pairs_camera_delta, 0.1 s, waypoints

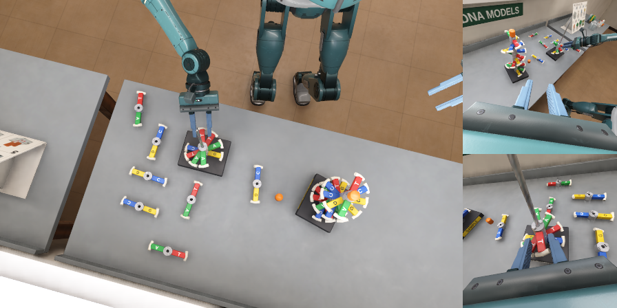R -88 -65 1022, 4 90 44, -100 6 -2, 33. L 484 -130 801, -77 40 50, -35 -92 18, 30. Base. Camera 1110, 1 -20 -98

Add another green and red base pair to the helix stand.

R: position x=+0 y=-37 z=-20 rotation rx=+0.1 ry=+0.2 rz=-0.7 | L: position x=+0 y=-1 z=+0 rotation rx=+0.0 ry=+0.6 rz=-0.2 | base forward=+0 left=+0 turn_left=+0.0
